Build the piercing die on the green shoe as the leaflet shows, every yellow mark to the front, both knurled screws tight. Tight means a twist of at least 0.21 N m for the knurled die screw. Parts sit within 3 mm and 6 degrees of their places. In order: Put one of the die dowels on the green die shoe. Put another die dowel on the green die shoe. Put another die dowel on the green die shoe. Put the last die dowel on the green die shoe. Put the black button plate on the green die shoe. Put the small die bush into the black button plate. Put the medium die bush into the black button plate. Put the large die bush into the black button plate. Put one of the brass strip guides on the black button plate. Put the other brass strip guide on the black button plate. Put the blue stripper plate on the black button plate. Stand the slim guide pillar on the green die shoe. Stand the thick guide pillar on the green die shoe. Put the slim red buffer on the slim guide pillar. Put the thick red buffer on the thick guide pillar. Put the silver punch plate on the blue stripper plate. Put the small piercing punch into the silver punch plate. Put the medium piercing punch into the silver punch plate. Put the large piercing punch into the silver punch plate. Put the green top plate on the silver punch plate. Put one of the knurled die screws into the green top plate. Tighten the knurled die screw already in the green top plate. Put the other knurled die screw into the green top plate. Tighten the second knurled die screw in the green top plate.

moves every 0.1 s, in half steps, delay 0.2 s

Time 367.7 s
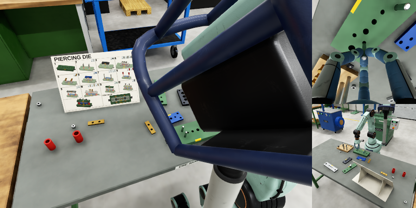C547 R564670386500600499451500587005t500490646i510506646m491505646e576557316

R498518498
R500522500
R500522500
R500518500
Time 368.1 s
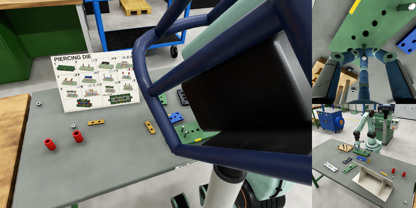C547 R564674386499600499451501587005t500490646i510506646m491505646e575558319

R500510500
hold
hold
R500502500t500503498i496498498m504498498
